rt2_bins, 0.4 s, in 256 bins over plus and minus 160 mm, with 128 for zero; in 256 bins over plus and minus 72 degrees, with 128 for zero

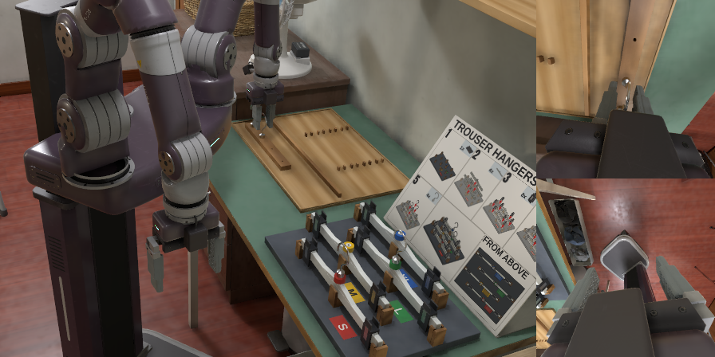R 310 -277 212, 0 0 -100, -52 -85 0, 94. L 44 514 66, 0 0 -100, -63 -77 0, 28. Base. Camera 780 -980 931, -36 76 -53, 89 46 6

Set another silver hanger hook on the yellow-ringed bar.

0 128 128 128 128 128 128 0 128 128 128 128 128 128 254 128 128 128
